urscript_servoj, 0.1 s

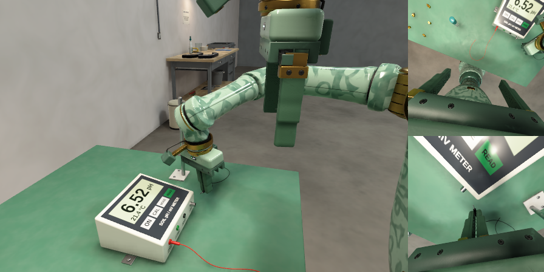R joints 100 36 -101 86 126 -108 33, 531 -235 57, -11 -12 -99, 78 -63 -1, 5. L joints 135 15 -91 91 -96 120 -143, 412 20 341, 0 0 -100, 0 -100 0, 110. Torso joints 288. Camera 466 340 448, 11 -91 -39, -99 -12 -1
servoj([1.7517, 0.6370, -1.7705, 1.5001, 2.1992, -1.8791, 0.5700]) # right
rq_move(244) # right
servoj([2.3597, 0.2582, -1.5882, 1.5885, -1.6750, 2.0956, -2.4907]) # left
rq_move(0) # left
set_torso([0.288])

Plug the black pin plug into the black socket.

servoj([1.7771, 0.6072, -1.7990, 1.4923, 2.2450, -1.8578, 0.7470]) # right
rq_move(255) # right
